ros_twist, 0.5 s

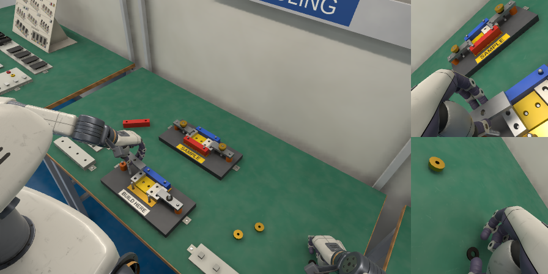R 436 -497 14, 0 1 -100, 91 42 0, 17, tips 17 24 106, 17 69 108, 6 44 74, -10 41 66, -22 39 59. L 481 134 106, 0 -1 -100, -95 32 0, 20, tips 15 -32 124, 24 -67 125, 6 -67 125, -11 -42 56, -22 -42 51. Base. Camera -2 -305 832, 66 25 -70, 40 -92 4

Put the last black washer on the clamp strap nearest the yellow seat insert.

right_twist: {linear: {x: 0.000, y: 0.000, z: 0.000}, angular: {x: 0.00, y: 0.00, z: 0.00}}
right_gripper: {position: 0.017}
right_thumb: {thumb_x: 0.000, thumb_y: 0.000, thumb_z: 0.000}
right_index: {index_x: 0.000, index_y: 0.000, index_z: 0.000}
right_middle: {middle_x: 0.000, middle_y: 0.000, middle_z: 0.000}
right_ring: {ring_x: 0.000, ring_y: 0.000, ring_z: 0.000}
right_little: {little_x: 0.000, little_y: 0.000, little_z: 0.000}
left_twist: {linear: {x: -0.009, y: 0.035, z: -0.011}, angular: {x: 0.00, y: 0.00, z: 0.09}}
left_gripper: {position: 0.005}
left_thumb: {thumb_x: 0.000, thumb_y: 0.000, thumb_z: 0.000}
left_index: {index_x: 0.000, index_y: 0.000, index_z: 0.000}
left_middle: {middle_x: 0.000, middle_y: 0.000, middle_z: 0.000}
left_ring: {ring_x: 0.000, ring_y: 0.000, ring_z: 0.000}
left_little: {little_x: 0.000, little_y: 0.000, little_z: 0.000}
cmd_vel: {linear: {x: 0.000, y: 0.000}, angular: {z: 0.000}}
